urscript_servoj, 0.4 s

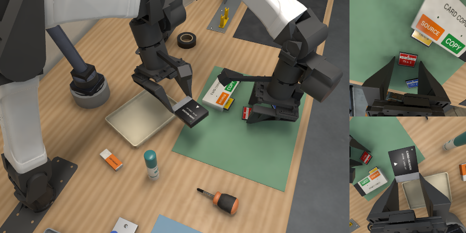R joints 70 19 92 69 110 -83, 274 -6 900, 32 -13 -94, -45 -89 -3, 54. L joints 24 47 63 73 88 35, 425 99 816, -7 -1 -100, -18 98 0, 60. Camera 452 -402 1417, -27 54 -80, 92 40 -3
servoj([1.2198, 0.3398, 1.6089, 1.2066, 1.9209, -1.4489]) # right
rq_move(72) # right
servoj([0.4272, 0.8259, 1.0912, 1.2811, 1.5341, 0.6104]) # left
rq_move(51) # left

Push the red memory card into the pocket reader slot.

rq_move(106) # right
servoj([0.4283, 0.8278, 1.0957, 1.2729, 1.5324, 0.6112]) # left
rq_move(95) # left
